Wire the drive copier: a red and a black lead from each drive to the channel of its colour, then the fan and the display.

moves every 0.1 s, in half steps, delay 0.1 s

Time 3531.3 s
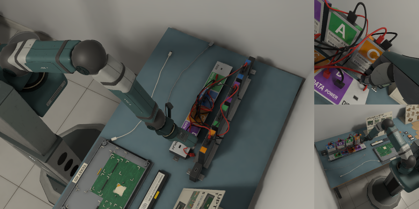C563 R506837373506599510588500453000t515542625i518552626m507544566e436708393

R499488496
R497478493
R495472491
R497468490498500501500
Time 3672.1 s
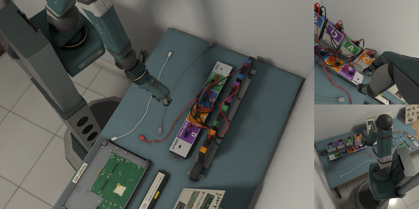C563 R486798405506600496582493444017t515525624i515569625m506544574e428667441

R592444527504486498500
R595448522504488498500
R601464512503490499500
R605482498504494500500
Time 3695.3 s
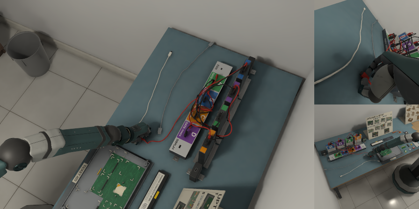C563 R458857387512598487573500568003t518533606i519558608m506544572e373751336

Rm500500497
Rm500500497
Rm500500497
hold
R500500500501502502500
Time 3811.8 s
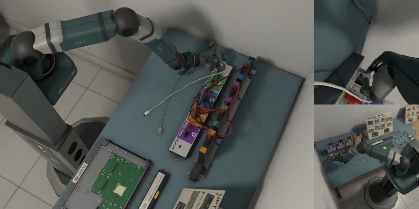C563 R549844465582542460545498590001t515535606i519556608m507545563e454741450

Ri501497499
Rm500500502
R500500500504502502500
R500502500508504501500
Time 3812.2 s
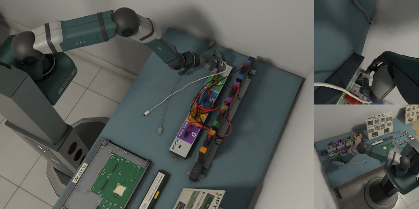C563 R549843465582542460545498589001t516535606i519557608m507545565e454741450

R502500499508504501500
R500500500507502502500
R501502502504502502500
R500504500
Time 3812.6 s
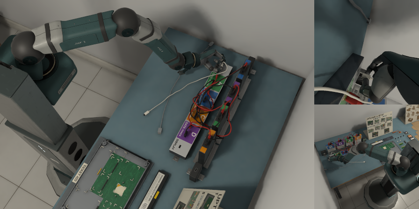C563 R549844465580545461547494588001t516535606i519557608m507545565e454741449

R500504500
hold
hold
hold
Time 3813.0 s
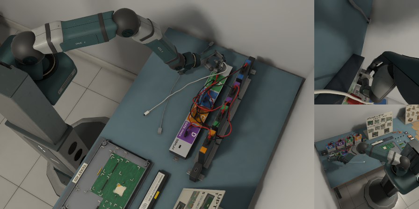C563 R549844465580546461547493588001t516535606i519557608m507545565e454741449

R500498500
R497494500
hold
hold
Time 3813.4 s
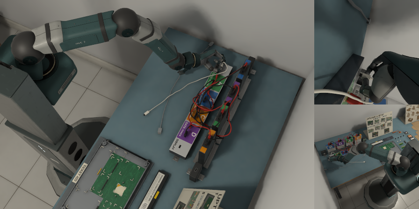C563 R549844465580546461547494588001t516535606i519557608m507545565e454740449

hold
R500502500
R500504500
hold
R500502500
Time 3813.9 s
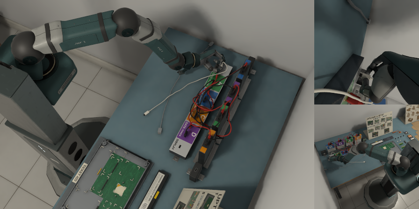C563 R549844465580546461547493588001t516534606i519557608m507545565e454741449

hold
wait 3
R500502500i500496498
hold
R500504500
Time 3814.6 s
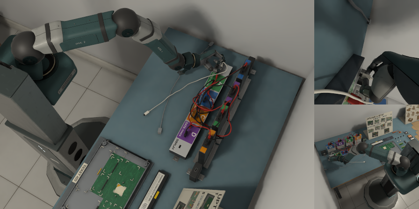C563 R549845465580546461547494588001t516534606i519557608m507545565e454741449

hold
R500502500
R501502502
hold
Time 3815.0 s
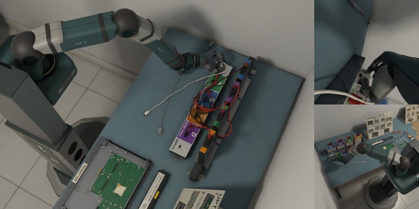C563 R549845465580546461547494588001t516534606i518557608m507545565e454742449

R498502501
R497502500t501505498i501495497
Ri501494497m500500499
R500502497t501506497i501494496m500500498
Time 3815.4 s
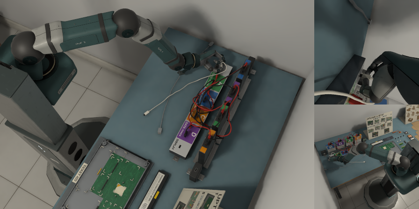C563 R549845465580546461547493588001t515535606i518557608m507545565e454742449

Rt501507497i501493496
R502502499
Rt501507497i502492496
hold
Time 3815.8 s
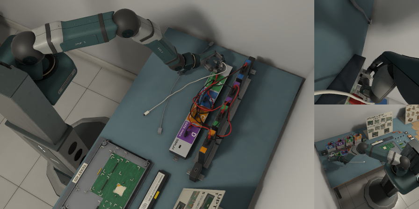C563 R549845465580546461547494588001t515535606i518557608m507545563e454742449

hold
R498502501501500502500i501493496
R498502501504502505500t501506498
R499502498503502508500t501505498
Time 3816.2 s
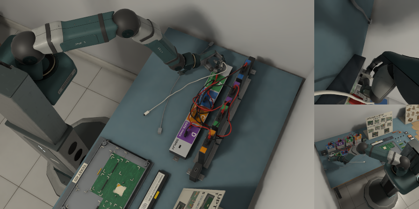C563 R549845465579546461547493588000t515535606i520557608m507545563e454742449

R499500498504502509500i500494497
R499500498504504509500
R500502500504504509500
R500502500504504509500
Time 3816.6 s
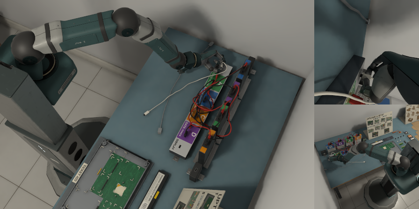C563 R549846465576553461549493587001t514535606i518557608m507545563e454740449

R500500500504504509500
R499500498504502505500
hold
R498502501
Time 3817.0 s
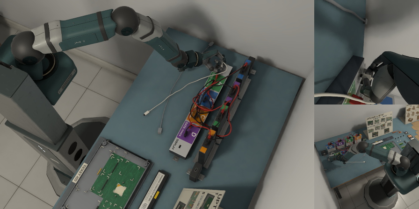C563 R549846465572557461551493586001t514535606i518557608m507545563e454738449

hold
Rt502506498i502492496
R500502500t502509496i502489494
R502504499502500499500t502511495i502488493
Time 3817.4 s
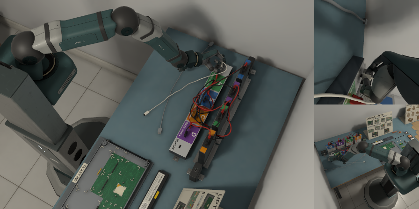C563 R549846465572557461551493586001t515535606i519557608m507545563e454739449

hold
R498504501
R496506501502500499500
R494506499t503510495i496489493
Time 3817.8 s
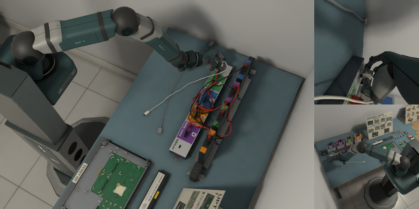C563 R549846465573557462551492585000t514536606i524556608m507545563e454739449

R495506496
R498506497500500500500
R499504498502500499500t505510495i503487492
R500504500
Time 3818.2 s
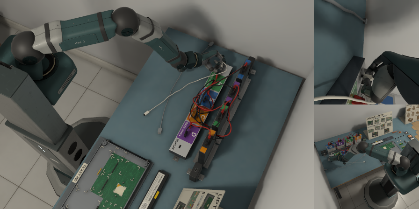C563 R549846465573557462552491585000t513536605i518557608m507545563e454740449

hold
R500506500500500500500
hold
hold
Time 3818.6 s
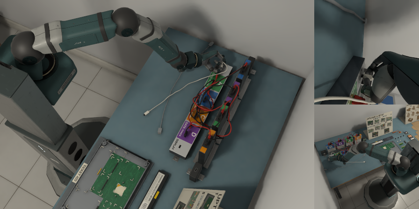C563 R549846465573557462552490585000t513536605i518557608m507545563e454740449

R499504498
hold
Rt504512494i503485490
R499506498t504513493
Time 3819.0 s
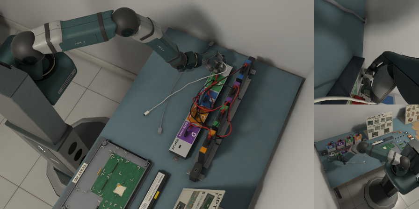C563 R549846465573557462552490585000t514536605i518557608m507545563e454740449

R500506500502500499500i503484489
R499508498
R497506500502500499500
R497506500
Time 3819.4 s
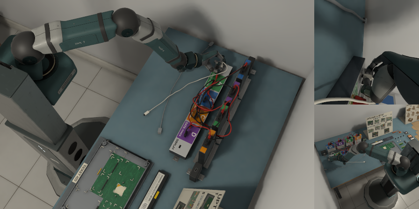C563 R549847465573557462552489585000t514536605i519557608m507545563e454741449

R497508500503500500500
R496508498
R498508497502500499500
hold
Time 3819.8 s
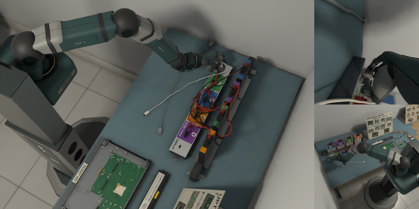C563 R549847465573557463553487584000t513536605i519557608m507545563e454741449

R497508500500500500500
hold
hold
hold
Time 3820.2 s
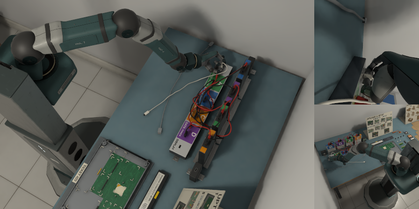C563 R549847465573557463553487584000t513536605i519557608m507545563e454741449

R499506498
R499506498500500500500
R499508498
hold
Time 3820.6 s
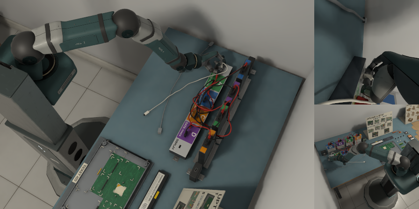C563 R549847465573557463553487584000t513536605i520557608m507545563e454742449

R497508500
hold
R498510497
R498510497500500500500
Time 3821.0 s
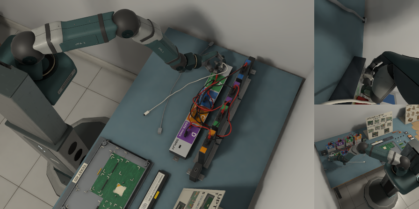C563 R549847465573557463553486584000t513536605i520557608m507545563e454742449

hold
R499510498t505513495
hold
hold
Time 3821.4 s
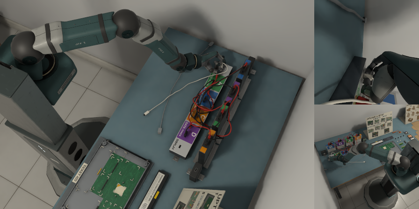C563 R549848465573557463553486584000t513536605i520557608m507545563e454742449

hold
R499510498500500500500t506515493i503482487
Rt506515492
R499512498
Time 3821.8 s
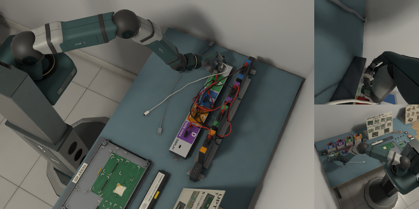C563 R549848465573557463553486583000t513536605i519557608m507545563e454742449

R499512498500500500500
hold
R499512498502500499500
R498514497
